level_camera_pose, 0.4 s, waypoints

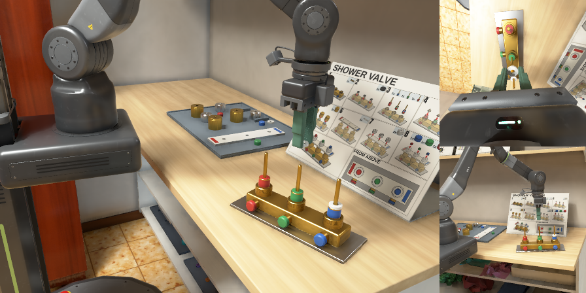R 168 269 695, 0 100 0, 69 -1 73, 24. Base. Camera 1258, 1 38 92, 100 -2 0
R542567424500600500569499573024 B500500500

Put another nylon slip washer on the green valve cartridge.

R542567422500600500569500572017
